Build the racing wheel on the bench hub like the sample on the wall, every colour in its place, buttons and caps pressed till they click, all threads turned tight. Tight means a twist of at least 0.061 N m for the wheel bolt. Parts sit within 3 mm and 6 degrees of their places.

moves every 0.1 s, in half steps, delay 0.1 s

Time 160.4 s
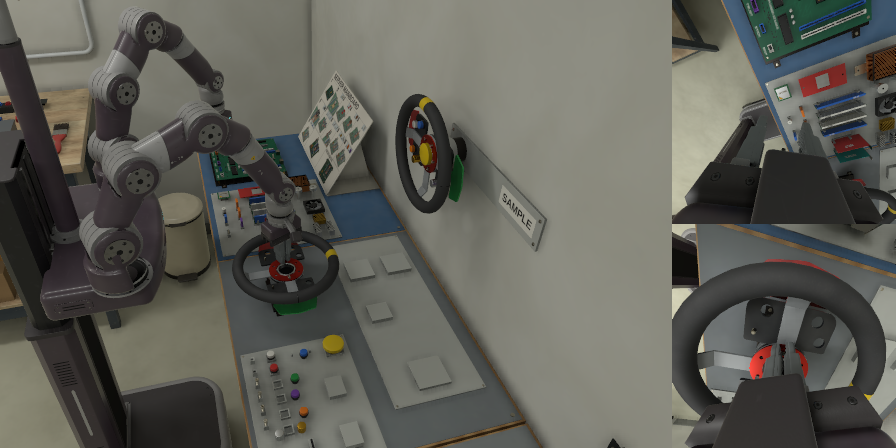C538 R471751532500600501590499544007e435640508 L416728634500600499597500474046e386619596

R496498494499624502500
R496498494498624504500
R494498493500624504500
R494498493501624503500
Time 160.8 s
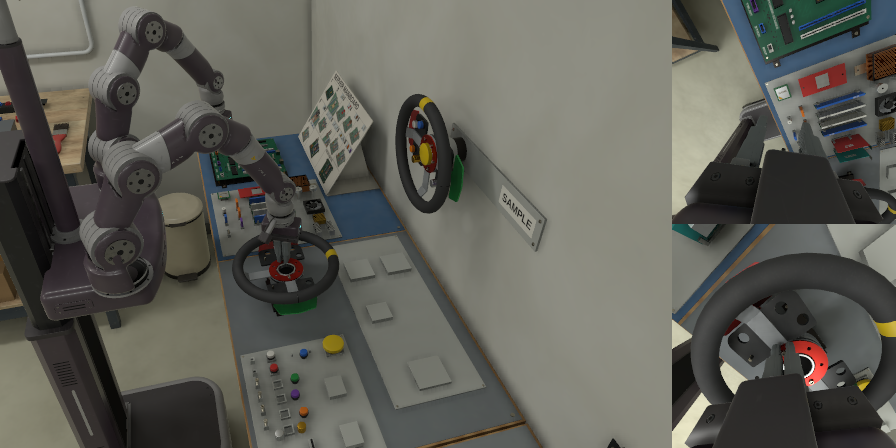C538 R471751532500600501590500457007e435640508 L416728634500600500597500474046e386619596

R494498493499624502500
R494498493498624504500
R493498495500624504500
R493498495500624504500
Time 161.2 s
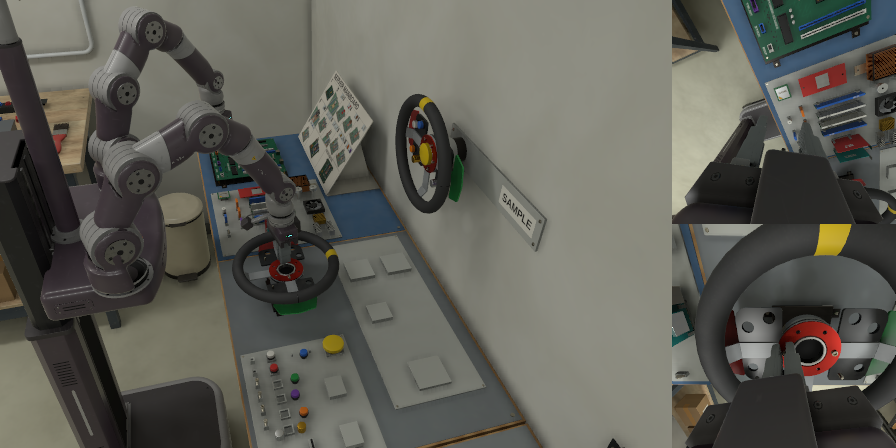C538 R472751532501600500534500406007e435639508 L416728634500600500597500474046e386619596

R493498495501624503500
R493498497501624503500
R493498497501624503500
R493498497500624504500
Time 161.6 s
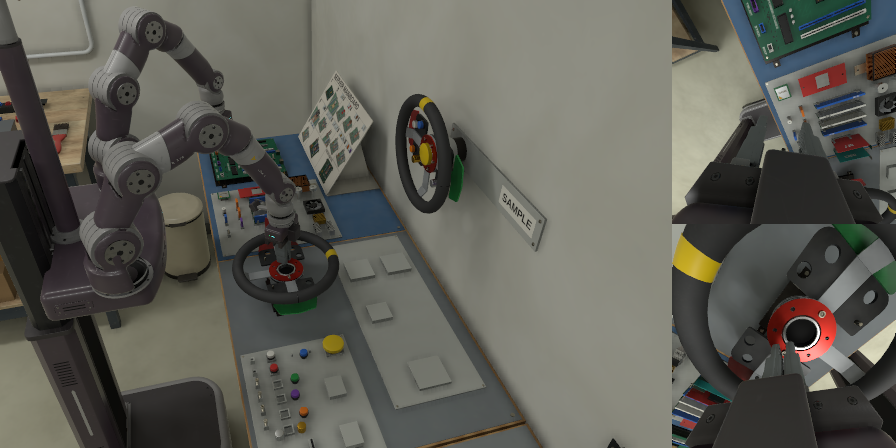C538 R471751532501600501438501421007e435639508 L416728634500600500597500474046e386619596

R494498498500624504500
R494498498501624503500
R494498498499624502500
R494498498499624502500
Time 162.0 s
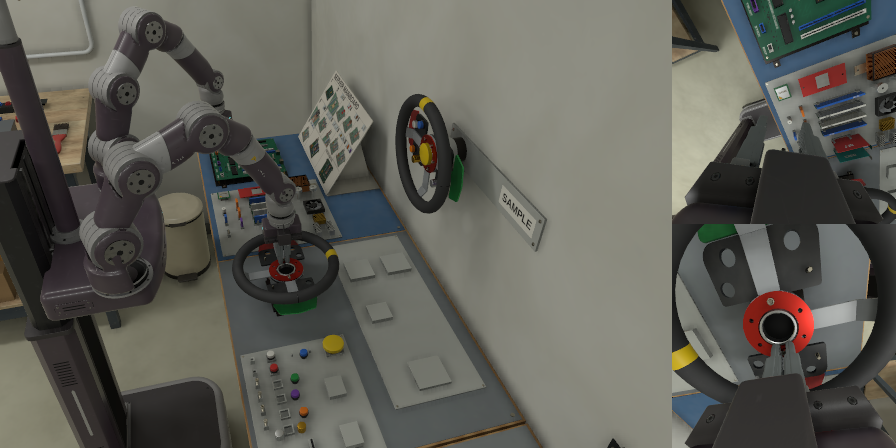C538 R471751532500600500400500499007e435639508 L416728634500600500597500474046e386619596

R494498498499624502500
R494498498501614503500
R495498496501574503500
hold
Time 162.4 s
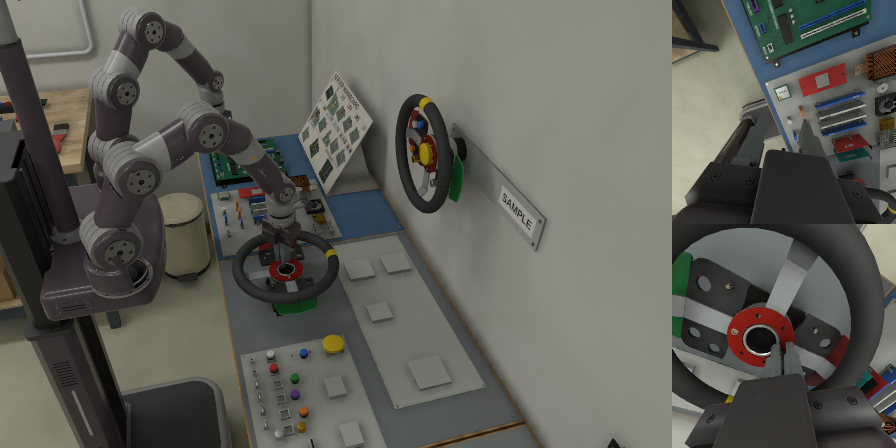C538 R471751532500600501427500568007e435639508 L416728634500600500597500474046e386619596

hold
R495498496500500500500
hold
hold
R499498497500500500500
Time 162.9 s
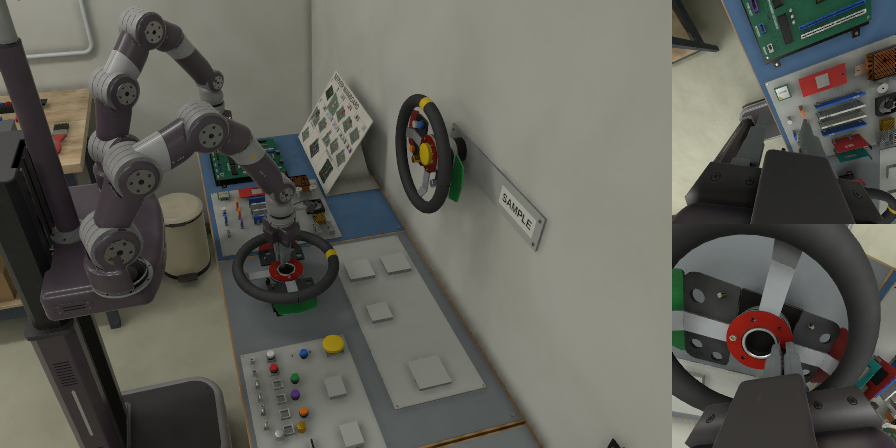C538 R471751532500600501429500570007e435639508 L416728634500600500597500474046e386619596

hold
hold
hold
R497498497500448500510
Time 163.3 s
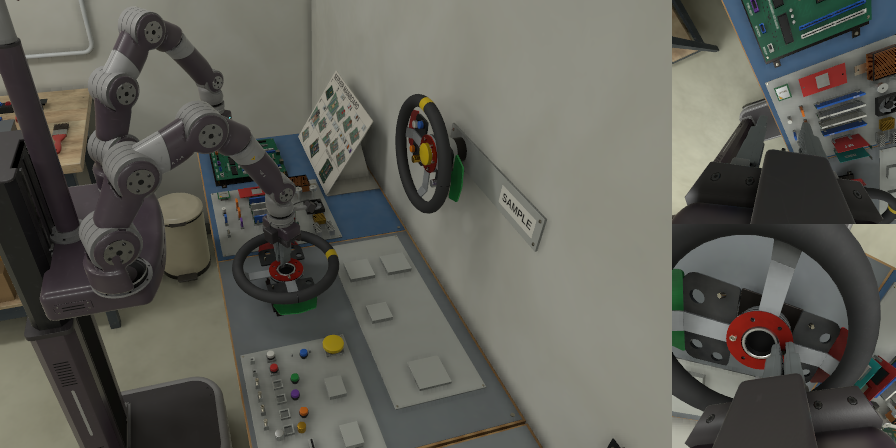C538 R471751532500600501429500570007e435639508 L416728634500600500597500474046e386619596

R497498497500398500508
R497498497498376499500
R498498499501376498500
R498498499501376498500
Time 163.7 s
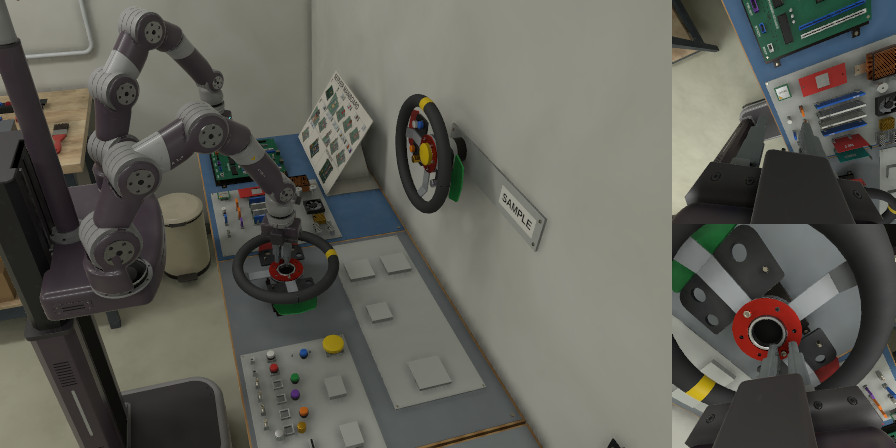C538 R471751532500600500400500509015e435640508 L416728634500600500597500474046e386619596

R499498497501376498500
R499498497501376498500
R499498497501376498500
R499498497499376497500
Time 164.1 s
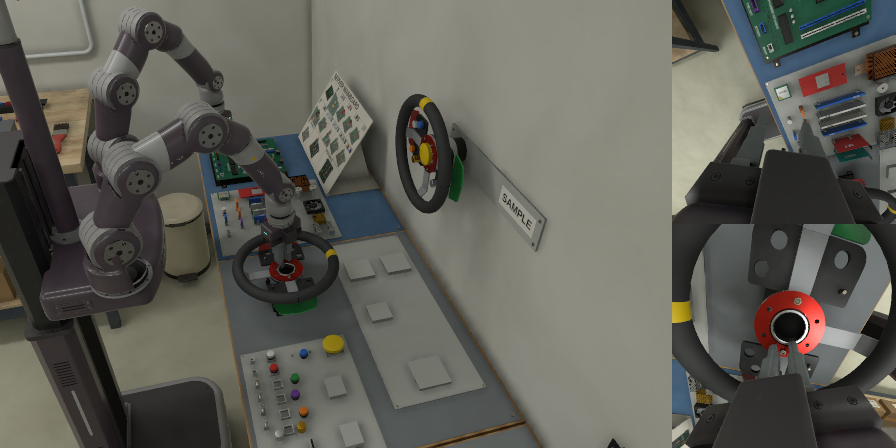C538 R471751532500600501439501421015e435639508 L416728634500600500597500474046e386619596

R499498497498376499500
R499498497500376500500
R499498497500376500500
R499498497501376498500
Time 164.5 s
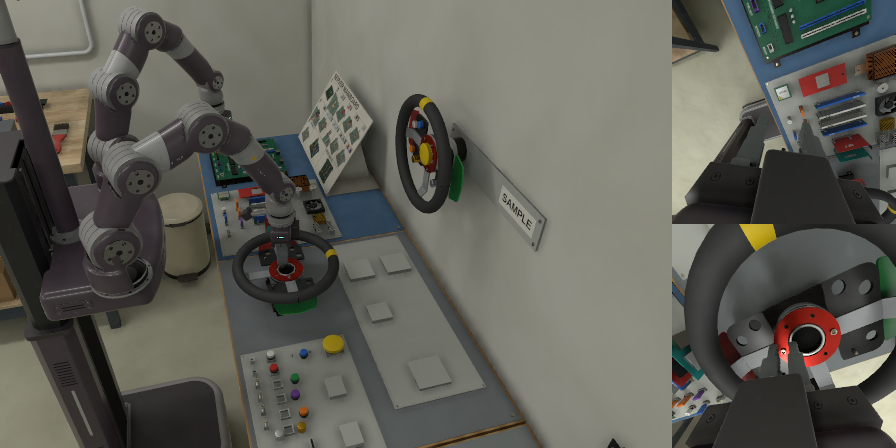C538 R471751532500600500513500401015e435640508 L416728634500600500597500474046e386619596

R498498499501376498500
R496500498501378498500
R499500497499376497500
R499498497499376497500
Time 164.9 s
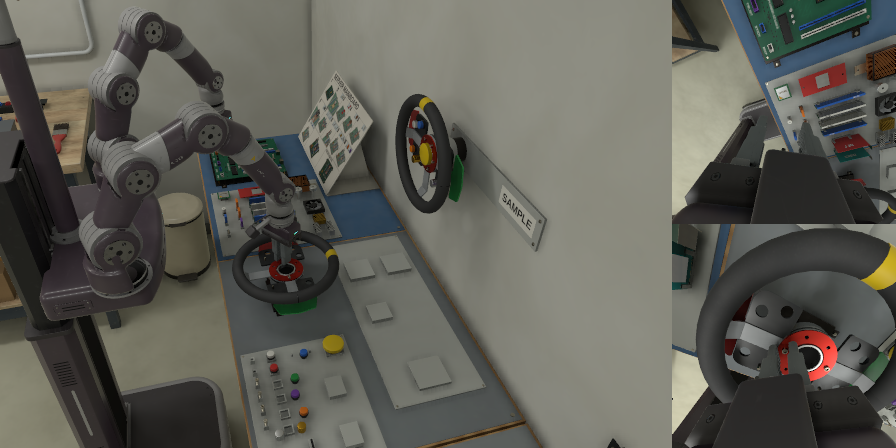C538 R471751532500600500591500458015e435640508 L416728634500600500597500474046e386619596

R499498497501376498500
R499498497500376500500
R499498497499376497500
R499498497501376498500
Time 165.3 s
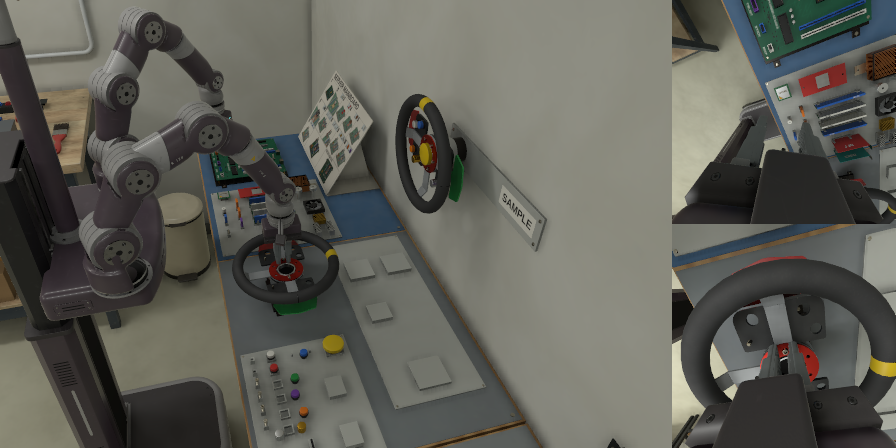C538 R471751532500600500594500535015e435640508 L416728634500600500597500474046e386619596

R497498497501376498500
R499500497501376498500
R498500499499376497500
R499498497499378497500
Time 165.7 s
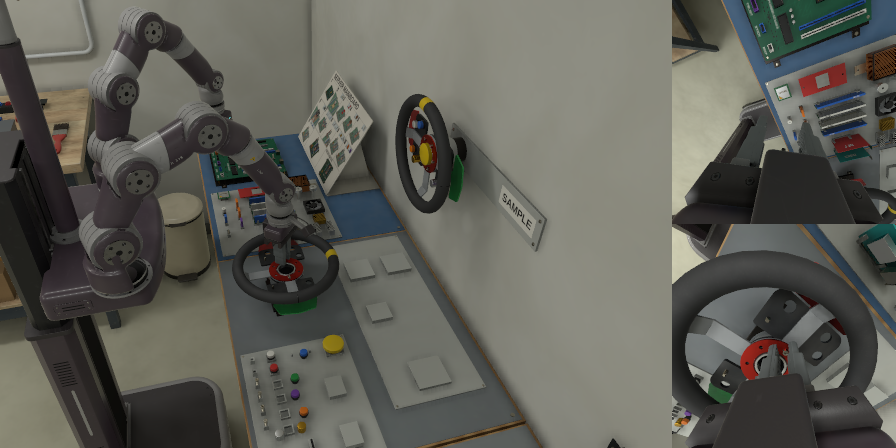C538 R471751532500600500520500598015e435640508 L416728634500600500597500474046e386619596

R499498497501386498500
R499498497500426500500
R499498497500470500500
hold
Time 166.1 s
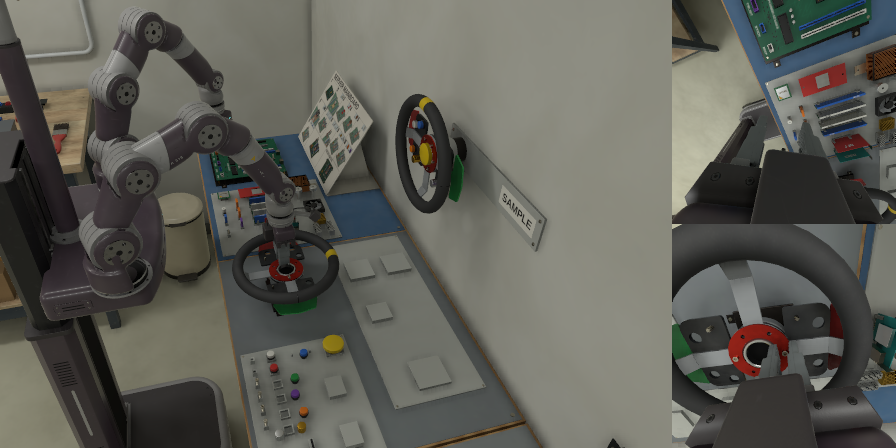C538 R471751532500600500466500594015e435640508 L416728634500600500597500474046e386619596

hold
R496500498500548500485
R496500498500594500500
R499498497501614503500
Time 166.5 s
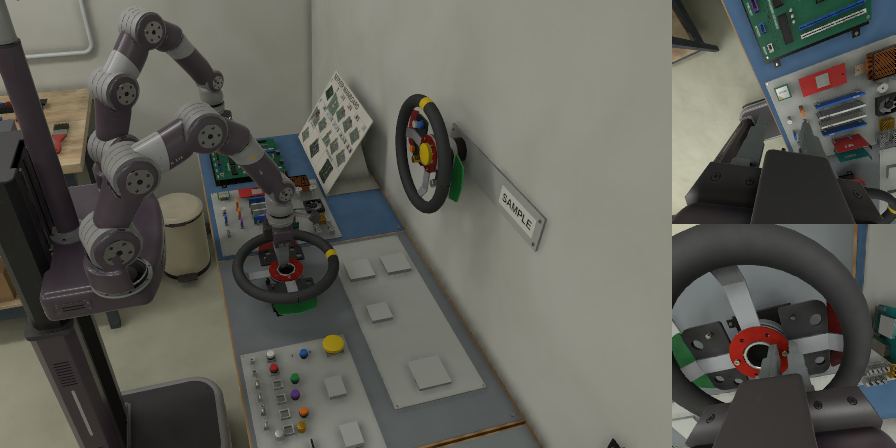C538 R471751532500600500497500600007e435640508 L416728634500600500597500474046e386619596

R500498496501614503500
R500498496499614502500
R500498496500616500500
R498498495500616500500
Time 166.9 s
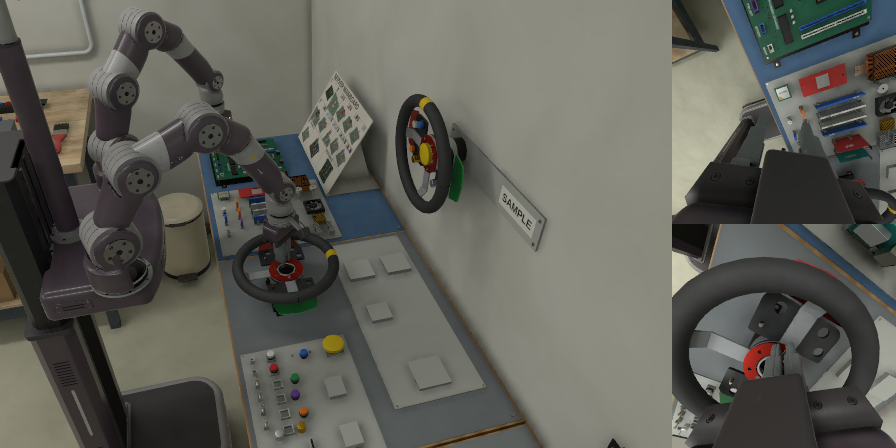C538 R471751532500600501564500577007e435640508 L416728634500600499597500474046e386619596

R499498493499614502500
R497498492498614504500
R497498492498616504500
R495498491499616502500
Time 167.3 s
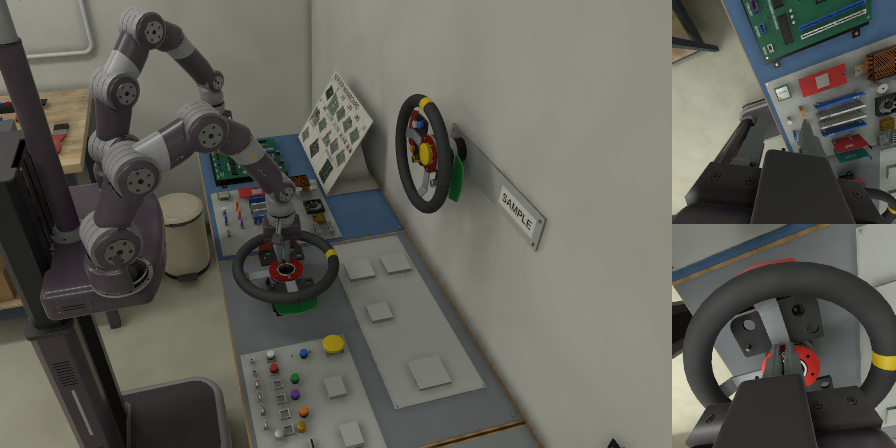C538 R471751532500600501600500493007e435640508 L416728634500600499597500474046e386619596

R495498491499614502500
R494498493498614504500
R492498492498616504500
R492498492498616504500
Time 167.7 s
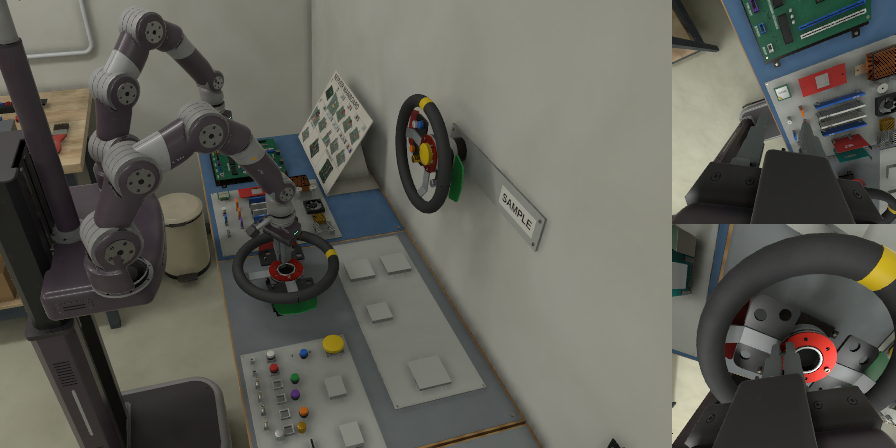C538 R472751532501600501562500422007e435639508 L416728634500600500597500474046e386619596

R493498495501614503500
R493498495501614503500
R495498496501616503500
R495498496500616504500
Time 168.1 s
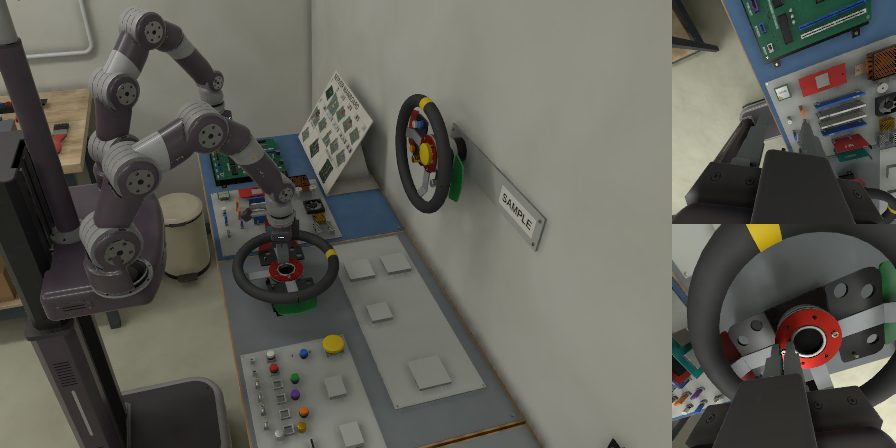C538 R471751532501600501494501400007e435639508 L416728634500600500597500474046e386619596

R495498496498616504500
R495498496499614502500
R499498497501462498500
hold
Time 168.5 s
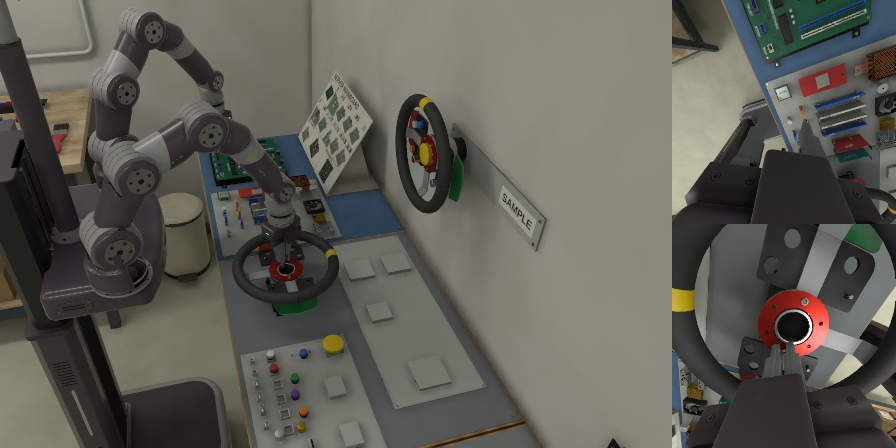C538 R471751532501600501442501419008e435639508 L416728634500600500597500474046e386619596

hold
hold
hold
R499498497500500500513
